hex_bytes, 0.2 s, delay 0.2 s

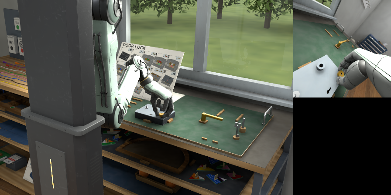R 80 670 1490, 1 100 0, 96 -1 -28, 16, tips 19 37 148, 31 72 150, 8 72 150, -14 51 67. Base. Camera 735, 0 37 93, 100 -1 0

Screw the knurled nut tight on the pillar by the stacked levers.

8008028047FC802789D477FE7F080780380C80580080C807800800800800800800
